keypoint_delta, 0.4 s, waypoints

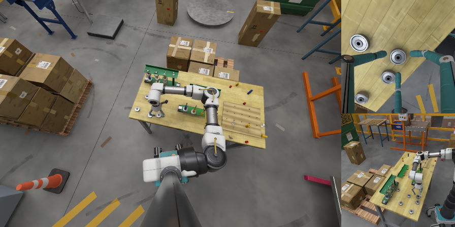R -107 997 382, 0 100 0, -13 0 -99, 61, tips 0 -37 200, 32 19 199, -32 19 199. Base. Camera 1047, 0 93 36, 100 0 0

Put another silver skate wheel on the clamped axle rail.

R500510498497500505503500495t500500500i500500500m500500500 B500501500
